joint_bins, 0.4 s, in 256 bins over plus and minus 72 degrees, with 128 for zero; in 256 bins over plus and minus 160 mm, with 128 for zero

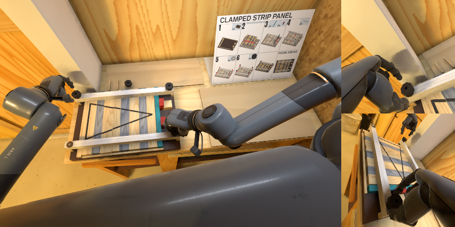R joints 66 72 -123 140 -15 -42 90, 322 -76 103, 1 2 -100, 72 70 2, 16, tips 16 24 123, 25 68 124, 6 45 64, -14 42 57. L joints -3 51 -21 116 12 -49 50, 556 307 130, 21 -5 -98, -97 -8 -21, 26, tips 17 -17 124, 26 -76 125, 6 -43 75, -13 -40 66. Torso joints 832. Base. Head -12 63. Camera 112 -13 676, 44 -9 -89, -21 -98 0

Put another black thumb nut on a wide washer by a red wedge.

127 128 128 128 127 128 128 1 128 128 128 128 128 128 128 128 128 128 128 128 128 128 128 128 128 128 128 70 128 128 128 128 128 128 128 128 128 128 128 128 128 128 128 128 128 128
